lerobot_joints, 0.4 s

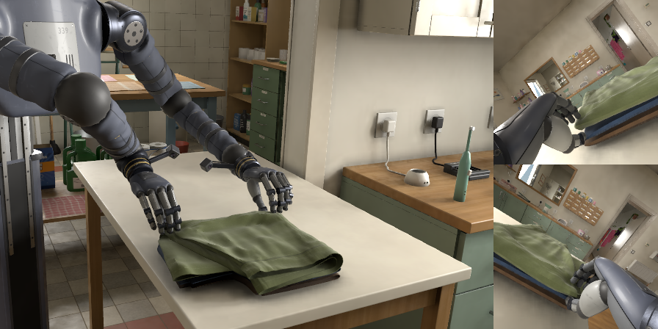R joints 72 -18 -130 96 32 -115 155, 397 75 49, 47 -7 -88, 80 -38 46, 26, tips 15 26 124, 21 67 126, 4 67 125, -13 68 122, -27 70 109. L joints -15 48 -12 101 -12 8 57, 502 296 51, 61 -31 -73, -69 25 -68, 26, tips 15 -26 125, 21 -68 125, 4 -67 125, -13 -68 122, -27 -70 110. Torso joints 741. Base. Camera 1148 -693 502, -57 78 -28, 80 60 5
{"right_j1.pos": 72.0, "right_j2.pos": -18.3, "right_j3.pos": -129.9, "right_j4.pos": 95.9, "right_j5.pos": 31.7, "right_j6.pos": -115.3, "right_j7.pos": 155.0, "right_grip.pos": 27, "right_thumb_x.pos": 15.2, "right_thumb_y.pos": 26.4, "right_thumb_z.pos": 124.2, "right_index_x.pos": 21.2, "right_index_y.pos": 67.0, "right_index_z.pos": 125.5, "right_middle_x.pos": 4.3, "right_middle_y.pos": 67.2, "right_middle_z.pos": 124.9, "right_ring_x.pos": -12.9, "right_ring_y.pos": 67.6, "right_ring_z.pos": 122.0, "right_little_x.pos": -27.4, "right_little_y.pos": 69.7, "right_little_z.pos": 109.3, "left_j1.pos": -15.1, "left_j2.pos": 47.8, "left_j3.pos": -11.6, "left_j4.pos": 101.2, "left_j5.pos": -12.4, "left_j6.pos": 8.5, "left_j7.pos": 56.7, "left_grip.pos": 27, "left_thumb_x.pos": 14.9, "left_thumb_y.pos": -26.1, "left_thumb_z.pos": 124.8, "left_index_x.pos": 20.9, "left_index_y.pos": -67.6, "left_index_z.pos": 125.3, "left_middle_x.pos": 3.7, "left_middle_y.pos": -66.9, "left_middle_z.pos": 125.2, "left_ring_x.pos": -12.6, "left_ring_y.pos": -67.7, "left_ring_z.pos": 121.7, "left_little_x.pos": -27.4, "left_little_y.pos": -69.9, "left_little_z.pos": 109.7, "t1.pos": 740.9, "forward.pos": 0.0, "left.pos": 0.0, "turn_left.pos": 0.0}

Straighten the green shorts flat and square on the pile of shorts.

{"right_j1.pos": 72.3, "right_j2.pos": -17.9, "right_j3.pos": -128.2, "right_j4.pos": 97.7, "right_j5.pos": 32.3, "right_j6.pos": -115.4, "right_j7.pos": 154.8, "right_grip.pos": 27, "right_thumb_x.pos": 15.1, "right_thumb_y.pos": 26.5, "right_thumb_z.pos": 124.2, "right_index_x.pos": 21.3, "right_index_y.pos": 66.9, "right_index_z.pos": 125.6, "right_middle_x.pos": 4.4, "right_middle_y.pos": 67.7, "right_middle_z.pos": 125.6, "right_ring_x.pos": -12.8, "right_ring_y.pos": 67.5, "right_ring_z.pos": 121.9, "right_little_x.pos": -27.2, "right_little_y.pos": 69.6, "right_little_z.pos": 109.3, "left_j1.pos": -18.0, "left_j2.pos": 48.4, "left_j3.pos": -9.3, "left_j4.pos": 102.8, "left_j5.pos": -12.0, "left_j6.pos": 8.9, "left_j7.pos": 56.6, "left_grip.pos": 28, "left_thumb_x.pos": 14.9, "left_thumb_y.pos": -26.0, "left_thumb_z.pos": 124.9, "left_index_x.pos": 20.8, "left_index_y.pos": -68.5, "left_index_z.pos": 125.5, "left_middle_x.pos": 3.7, "left_middle_y.pos": -66.9, "left_middle_z.pos": 125.3, "left_ring_x.pos": -12.5, "left_ring_y.pos": -67.7, "left_ring_z.pos": 121.6, "left_little_x.pos": -27.3, "left_little_y.pos": -70.1, "left_little_z.pos": 109.7, "t1.pos": 740.9, "forward.pos": 0.0, "left.pos": 0.0, "turn_left.pos": 0.0}
